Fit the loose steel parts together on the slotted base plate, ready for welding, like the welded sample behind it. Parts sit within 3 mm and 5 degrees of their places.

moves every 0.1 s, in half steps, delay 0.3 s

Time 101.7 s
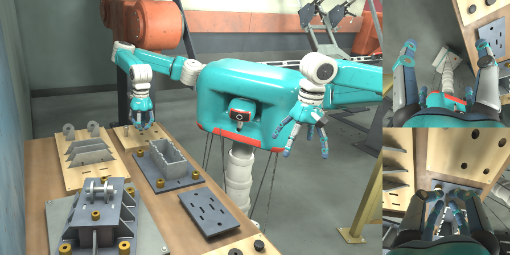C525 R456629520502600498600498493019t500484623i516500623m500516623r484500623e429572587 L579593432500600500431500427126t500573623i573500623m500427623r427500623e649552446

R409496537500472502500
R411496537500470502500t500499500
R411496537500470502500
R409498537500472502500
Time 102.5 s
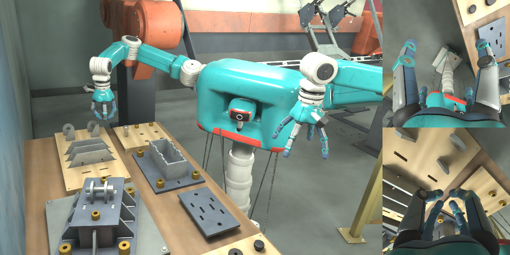C525 R418628535501600500594499534020t500483623i516500623m500517623r483500623e433569607 L579593432500600500431500427126t500573623i573500623m500427623r427500623e649552446

R494508503
hold
hold
R502498500t500498500i502500500m500503500r498500500
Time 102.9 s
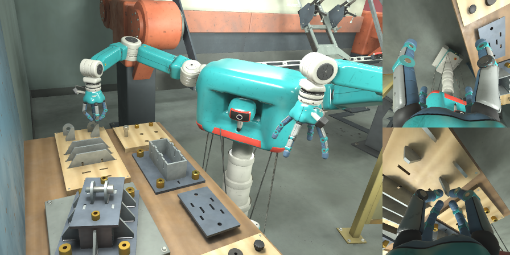C525 R408632540501600500589500545020t500483623i516500623m500517623r483500623e433570608 L579593432500600500431500427126t500573623i573500623m500427623r427500623e649552446

Rt500487500m500506499
Rt500486501m500507500
Rt500485501m500508500
Rt500484500m500509501
Rt500486499m500510501
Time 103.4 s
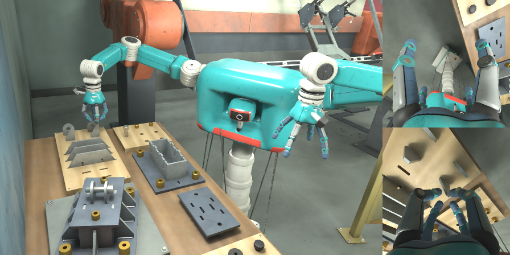C525 R408633539500600500589500545030t500476623i518500623m500520623r482500623e433571607 L579593432500600500431500427126t500573623i573500623m500427623r427500623e649552446

Rm500510501
Rm500510500
Rm500509500
Rm500509499
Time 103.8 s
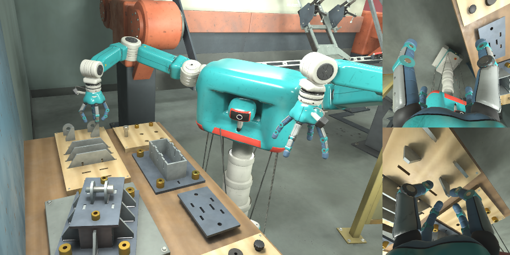C525 R408633539500600500589500545056t500459624i518500623m500528624r482500623e433571607 L579593432500600500431500427126t500573623i573500623m500427623r427500623e649552446

Rm500508499
hold
Rm500503500
R500500502
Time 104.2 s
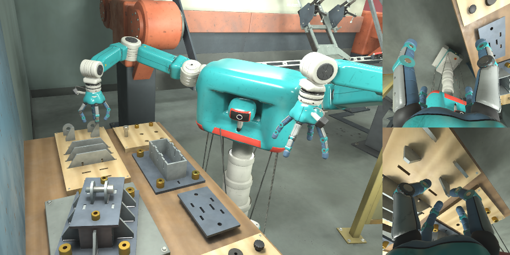C525 R408633539500600500589500545072t500455623i518500624m500540624r481500623e433571607 L579593432500600500431500427126t500573623i573500623m500427623r427500623e649552446

R500510502
R500522502
R500528502
R502530502
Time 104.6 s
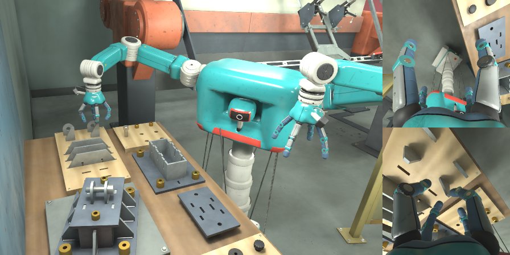C525 R407633540500600500589500545076t500455623i518500624m500545623r481500623e433571607 L579593432500600500431500427126t500573623i573500623m500427623r427500623e649552446

R502524500
R500516502e497500492
R500506502
hold
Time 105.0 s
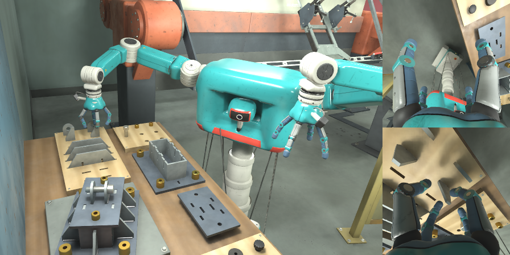C525 R408640540500600500589500545076t500455623i518500624m500545623r481500623e432572607 L579593432500600500431500427126t500573623i573500623m500427623r427500623e649552446

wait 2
Ri492500499r507500499
Ri489500496r510500497
Ri489500496r510500497
Ri489500495r511500496
